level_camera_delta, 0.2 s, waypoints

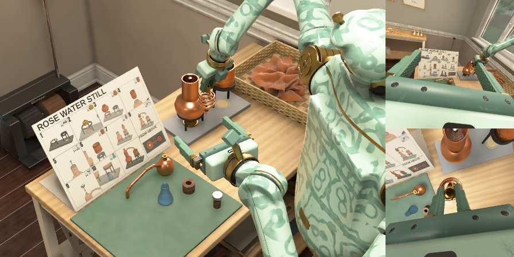R 47 1051 1448, -22 94 26, 76 0 64, 21. L 25 775 902, -51 7 86, 86 -2 52, 110. Base. Camera 1319, 0 65 76, 100 0 0

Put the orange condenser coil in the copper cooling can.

R514484550500501500479 L500500500500500500500 B500500500
